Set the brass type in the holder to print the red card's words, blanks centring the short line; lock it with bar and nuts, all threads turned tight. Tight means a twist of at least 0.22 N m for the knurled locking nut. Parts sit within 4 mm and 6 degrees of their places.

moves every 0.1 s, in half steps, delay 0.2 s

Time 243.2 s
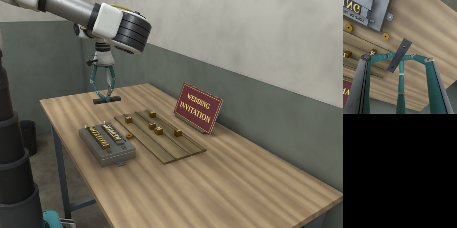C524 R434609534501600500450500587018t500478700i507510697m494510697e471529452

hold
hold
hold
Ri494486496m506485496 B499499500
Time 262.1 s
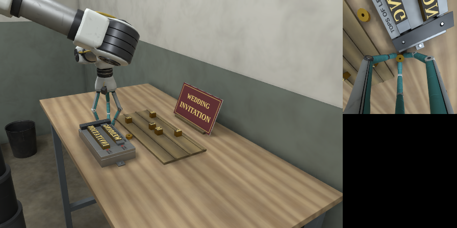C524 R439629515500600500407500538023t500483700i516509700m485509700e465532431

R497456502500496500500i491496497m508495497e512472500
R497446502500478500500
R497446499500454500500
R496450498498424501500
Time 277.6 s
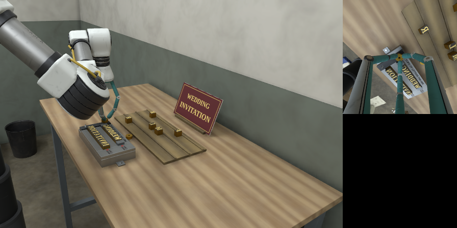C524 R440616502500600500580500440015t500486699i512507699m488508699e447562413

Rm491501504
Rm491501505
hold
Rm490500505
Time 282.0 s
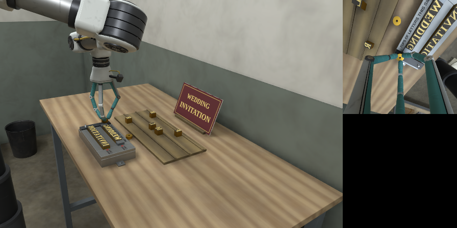C524 R439616502500600501410500456015t500486700i513506699m489509699e471522419

R499510498499656498500
R499510498499656498500
R500510500500656500500t500502499i496501499m502497499
R500510500500654500500t500506498i491497497m508495497e477550482
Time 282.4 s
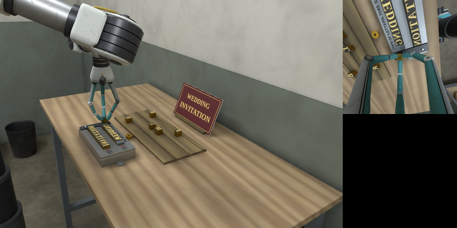C524 R439616502500600501411500546014t500486699i513505699m489507699e468531416

R499510498498654501500t500509497i487495495m512493495
R499510498498654501500t500512496i483493494m516490494
R499510498498654501500t500514495i479491492m518488492
R496510498500656500500t500515495i478491492m519488492
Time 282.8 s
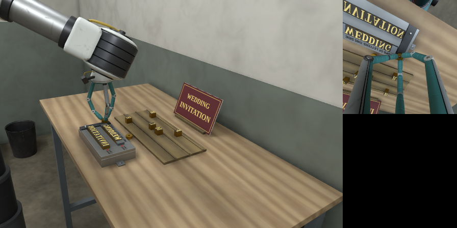C524 R439616502500600501464499593013t500487698i513504698m490507698e465537414

R496510498500656500500e465554486
R496510498500656500500
R496510500498654501500
R496510500498654501500
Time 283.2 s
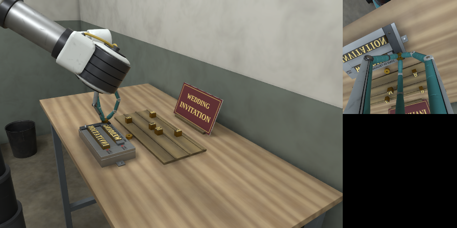C524 R440616502500600501545499589013t500487698i513504698m491507698e461545413

R496510500498654501500
R496510500500654500500t500514495i479492492m518488492e451558493
R497510502500654500500e449558494
R497510502500654500500e444558498
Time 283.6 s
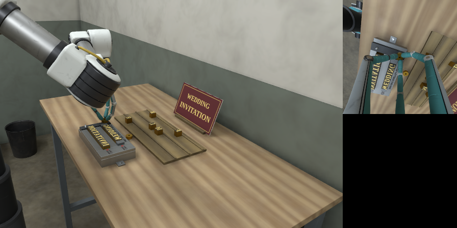C524 R440616501500600500596500528013t500487698i513504698m491507698e454554412

R497510502500654500500e439560501
R497510502500656500500e431562503
R497510502500630500500e440552503
R499510503500588500500t500515495i478491492m519486492
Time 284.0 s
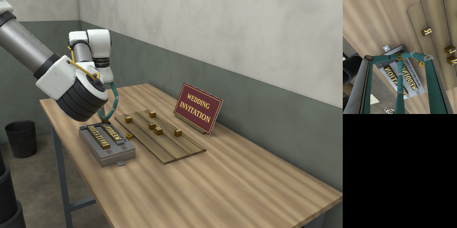C524 R439616501500600500586500448013t500487698i513504698m490508698e446562413

hold
hold
Rt500514495i479491492m519486492
hold
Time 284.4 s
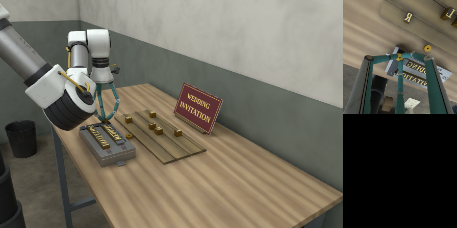C524 R439616501500600500545500411013t500488698i513504698m490508698e439569414

R498508501t500513495i480491492m518487492
R498502501t500509497i485494495m513490495
R498496501500494500500t500501500i495500499m502496499
R499492503500456500500t500494501i502504501m495500501
R498490501500412500500t500493502i503505501m493501501
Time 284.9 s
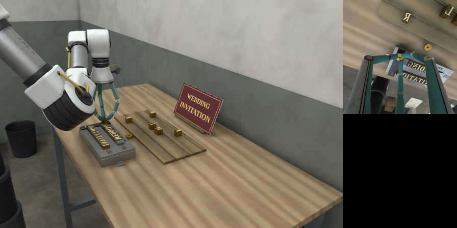C524 R439616501500600500543500410013t500488698i513504698m490508698e439569414

R498490501500374500500i505505501m493501501e568440483
R499494498500358500500t500502501i499500501m501499501e585416481
R499496498501352502500t500504499i495497499m505497499
R499498498501350502500t500513495i483490494m518490494e571422488
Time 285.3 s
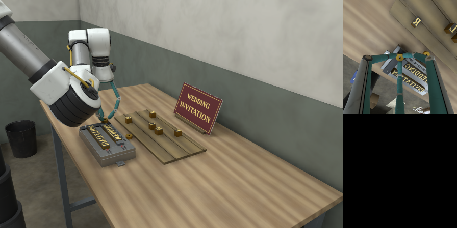C524 R439615502500600500573500431024t500481700i515509699m484509699e444565414

R496498498501350502500t500502500i499499500m502500500
R497498499500350500500t500508498i492495497m509496497
R497498499500350500500t500495503i506504503m494504503
R497498499500350500500e537442502
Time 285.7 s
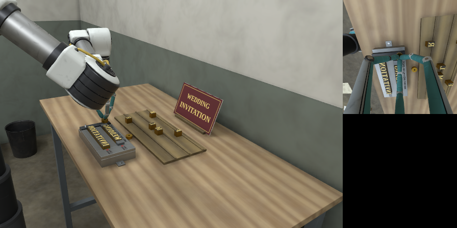C524 R440615502500600500600500506002t500491697i506503697m494502697e455552412

R497498499500350500500
R498498501500348500500
R497498499500348500500m499501500
R498498501500348500500
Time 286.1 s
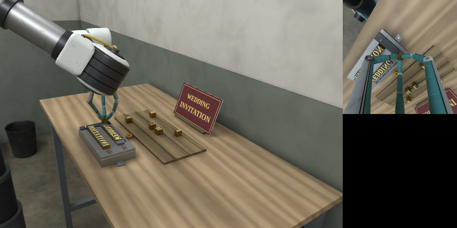C524 R440615502500600501563499577013t500486700i511506699m489506699e461544413

R497498499499350498500
R497498502499350498500e525448510
R496498500499350498500
R497498502500348500500
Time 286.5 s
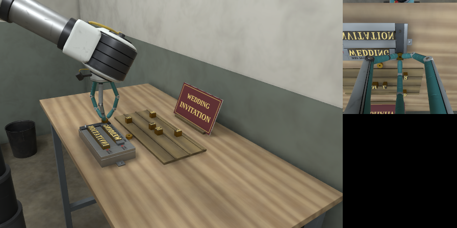C524 R440615502500600501486499599014t500486700i511507699m488507700e465536414

R497498499500348500500
R498498501500348500500
R497498499500350500500
R497498499500350500500e516452514
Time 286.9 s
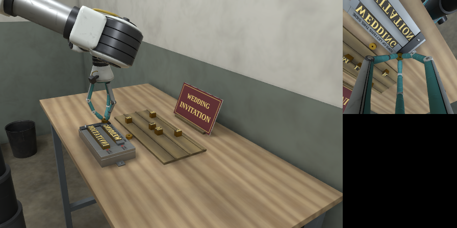C524 R439615502500600501417500556014t500486700i511507699m488507700e469529416

R497498502500350500500
R497498499499348498500
R498498501499348498500
R497498499500348500500
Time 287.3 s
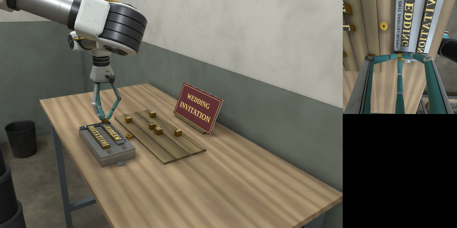C524 R439615502500600500403500478014t500486700i511507699m488507700e471521418

R496502500500350500500
R497504502500364500500
R497510502500442500500e503484505
R498514501500530500500
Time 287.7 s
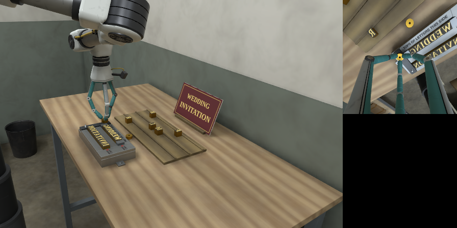C524 R439615501500600500451500413014t500486700i511507699m488507700e473515421

R497512499500602500500
R497512499500636500500
R499510498500650500500m499498501
R499510498500654500500
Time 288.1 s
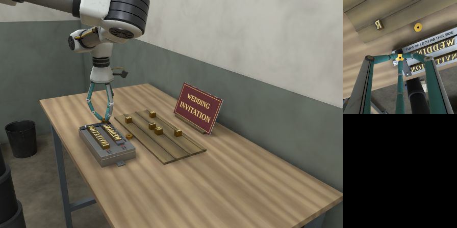C524 R439616502500600500459500409015t500486700i512506699m489509699e473514422

R497510499500654500500t500500499i499501501m498497501
R497510499500654500500
R498510501500654500500i499502501e484548479
R500510500500656500500
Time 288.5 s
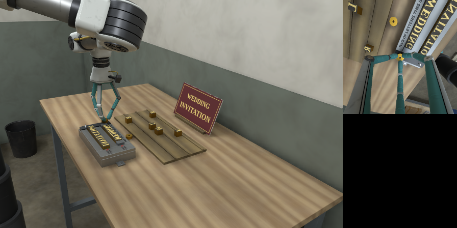C524 R439616502500600500406500466015t500486700i513506699m489508699e471522419

R500510500500656500500t500502499i496500499m502497499
R500510500500656500500t500506498i491497497m508494497
R499510498498654501500t500510497i486494495m512492495
R499510498498654501500t500512496i482493494m516490494e478550483
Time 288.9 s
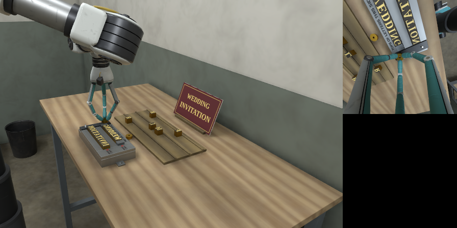C524 R439616502500600501411500546014t500486699i513505699m489507699e469529416

R499510498498654501500t500514495i479491492m518489492
R499510498498654501500
R499510498500654500500m519489492
R497510499500654500500t500515495
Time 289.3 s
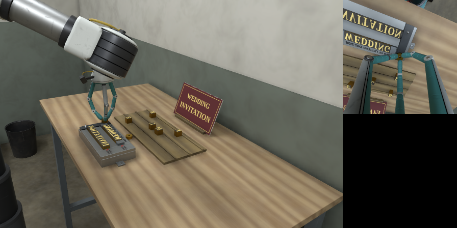C524 R439616502500600501474499597013t500487698i513504698m489506698e465536415

R497510499500656500500i478490492m520488492e467554485
R497510499498656501500
R497510499498656501500
R497510499498654501500i479491492m520489492
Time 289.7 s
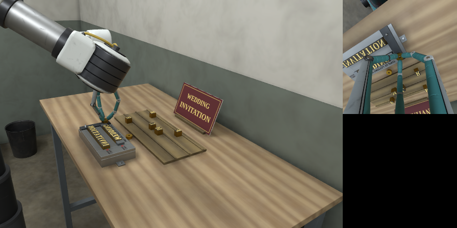C524 R440617502500600501553499585013t500487698i513504698m489506698e461545413

R497510499500654500500
R497510499500654500500t500514495i481491492m519490492e451558491
R496510500500654500500i482492493m518490493e448558493
R496510500500654500500t500513496m518491493e446558497
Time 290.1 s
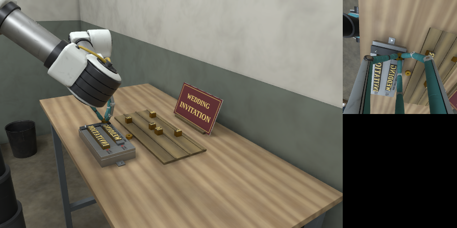C524 R440617502500600500598500518013t500487698i512505699m489506699e455553412

R496510500500654500500i482491493m519490493e438560499
R497510499500648500500t500513496e436558500
R497510499500610500500
hold
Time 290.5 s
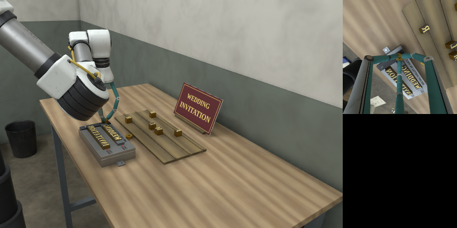C524 R439617502500600500580500440013t500488698i511506698m488506698e447562413

R498510501500528500500t500511496i484491494m518491494
Rm517491494
Ri485492494m516491494
Rt500510496
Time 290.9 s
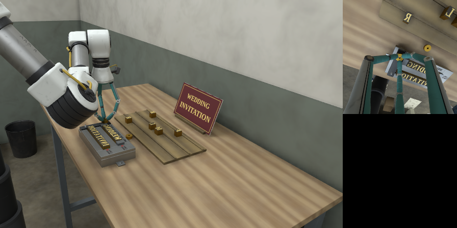C524 R439617502500600500544500410013t500488698i511506698m488506698e441567414

R498506501500504500500t500509497i487493495m515492495
R497500499500508500500t500503499i494497498m508497498
R497494499500482500500t500496501i502501501m500501501
R497492499500434500500t500494501i505503501m496503501
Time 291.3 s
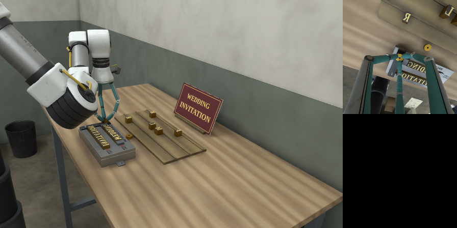C524 R439617502500600500543500410013t500488698i511506698m488506698e441567414

R497490499500388500500t500493502i506503501e555452486
R499492498500358500500i504502501e564438485
R499494498500346500500t500501500i499499500m502499500e565434487
R497496499500342500500t500509497i488493496m512493496
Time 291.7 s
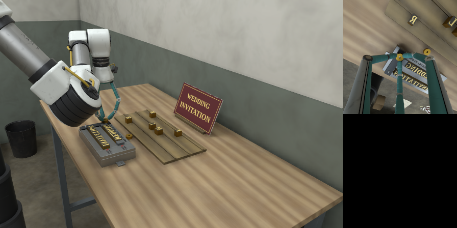C524 R439616502500600500565500424022t500482699i515509699m485509699e444565413

R497498499500340500500t500503500i498499500m502499500
R496498500501340502500t500504499i495497499m505497499
R498498501498340501500t500513496i486492494m514492494
R498498501500340500500t500503499i497498499m503498499e543438501
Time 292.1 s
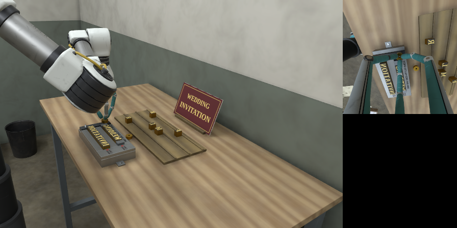C524 R439615502501600500600499499009t500487698i509505697m492505697e453555412

R498498501500340500500t500495502i506503503m494504503
R497498499500340500500
R497498499500340500500
R497498499500340500500i501501500
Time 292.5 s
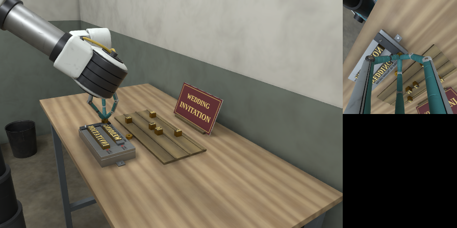C524 R440615502500600500556499583009t500488699i509505699m491505699e462543413

R498498501500340500500
R498498501500340500500e528444511
R497498499499340498500
R497498499499340498500
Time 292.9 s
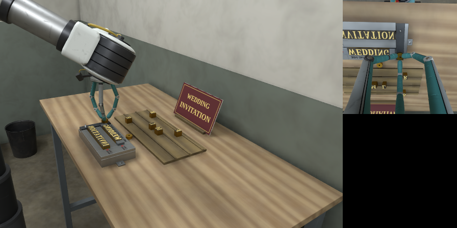C524 R439615502500600501483499599015t500486699i512506699m488507700e465537414

R496498500500340500500
R497498502500340500500
R497498502500340500500
R498498501500340500500
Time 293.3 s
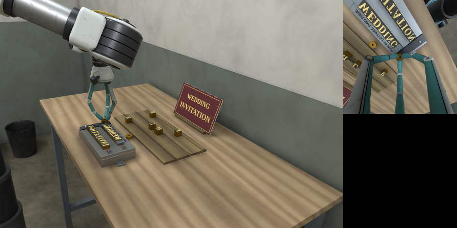C524 R440616502500600500413500550015t500486699i512507699m488507700e469529416

R498498501500340500500e516448514
R497498499499340498500
R497498499499340498500
R496498500500340500500
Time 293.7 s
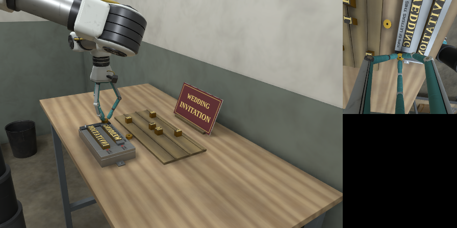C524 R439616502499600500411500455015t500486699i512507699m488507700e472520419

R496500500500340500500
R497502499500340500500
R498508501
R498512501500484500500
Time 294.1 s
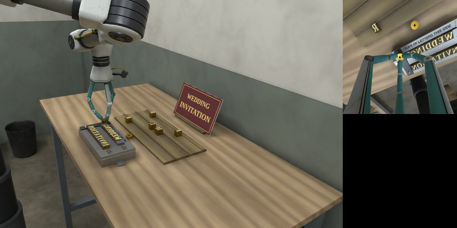C524 R439616502500600500467500406015t500486699i512507699m488507700e473515421

R498514501500572500500e495528489
R497512499500628500500e493542481
R497510499500650500500e492544477
R497510499500656500500i499502501m499497501
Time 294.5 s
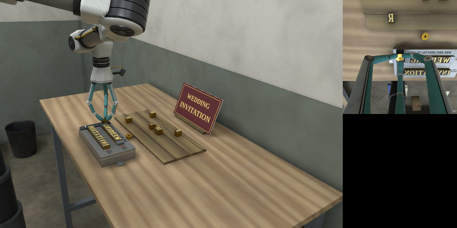C524 R439616502500600500497500400015t500486699i512506699m489509699e473513423

R497510499500658500500m498497501
R497510499500660500500t500501500
R498510501500660500500i499503501m498497501
R498510501500660500500m497497501
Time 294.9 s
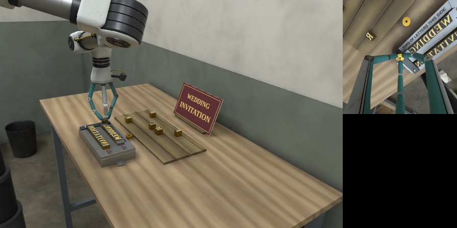C524 R439617502500600500426500433015t500486699i513505699m489508699e472519420

R498510501500660500500
R498510501500660500500i498504501m497497501e482550479
R500510500500660500500m496497501
R500510500498658501500
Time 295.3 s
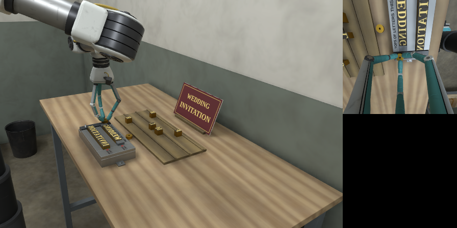C524 R439617502500600500401500512015t500486699i513505699m489508699e469527417

R500510500498658501500i498505502m496497502
R500510500498660501500
R500510500500660500500
R499512498499660498500i498505501e470554483
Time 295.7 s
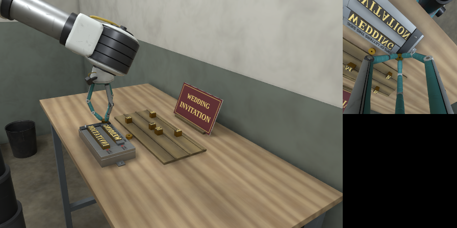C524 R439617502500600500444499583014t500486700i512506699m489507699e466535415

R499512498497660499500i498505501m496499502
R498512497498660501500i499503500
R496512498498660501500m494499502
R495512496500660500500i501497499
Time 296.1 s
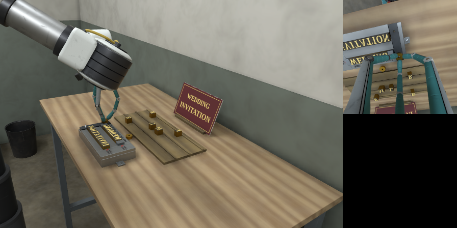C524 R440617502500600501526499597014t500486699i511510701m490506699e462543413

R494512499500660500500i501496499m493500502e455560488
R494510499500660500500
R496510500500660500500m495500501
R497510502500660500500t500499501m502501499
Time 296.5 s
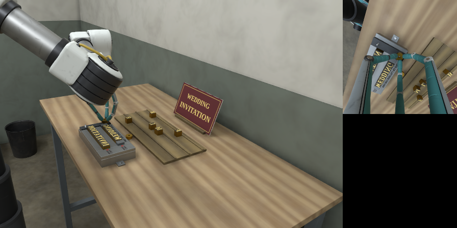C524 R440617501500600500590500544016t500487699i512509700m487506700e456552412

R498510501500634500500t500499502m504501499e449552494
R500510500500588500500t500498502m505501498
Rt500496502m505498498
R502510499499518498500i497501499
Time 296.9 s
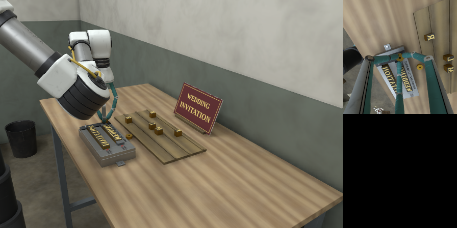C524 R439617502499600501593501463016t500489698i514506700m484508701e447561412

Rt500495502i496502499m504498499
Rt500495502m504498499
Rt500494502i496502500
R500508500t500491502i499504500m501500499
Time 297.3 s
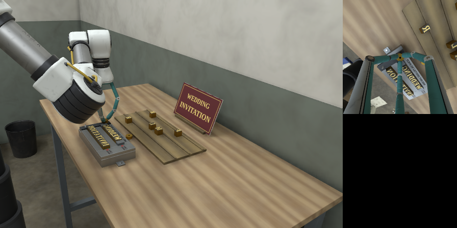C524 R439617502499600501585501447015t500489699i513505699m487508700e446563412

R500502500t500485502i504507500m496502499
R498494501497496499500t500483502i505508501m495503500
R497492502499460498500t500483503i506505501m494504501e533468496
R496490500499416498500t500500499i503500501m497502501e558440494
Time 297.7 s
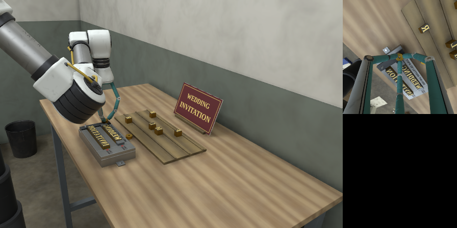C524 R440617502500600501585501447023t500480700i514510699m486508699e446563412

R499494498500382500500t500506499i501498500e566428491
R499498498500366500500t500507499
R499498498500360500500
R497498499500360500500
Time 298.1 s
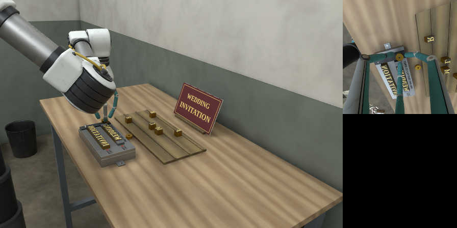C524 R439616502500600500599500487032t500476700i519512700m482511700e452556412

R497496499500358500500e538446500
R497498499498366501500
R498504501498402501500
R498510501500444500500
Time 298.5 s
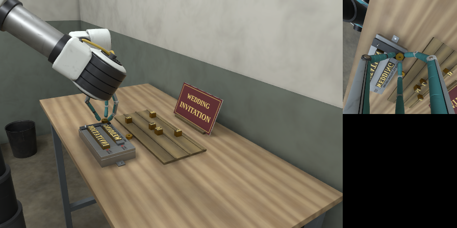C524 R440616502501600500580499560030t500478700i518511700m482511700e459548412

R497516502
R497516499
R497512499500498500500
hold
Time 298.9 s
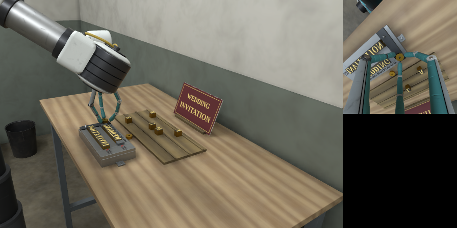C524 R440618502500600500556500583030t500478700i518511700m482511700e461544413

hold
hold
hold
R497498502500508500500
R495498503500514500500t500504500i497498500m502498500
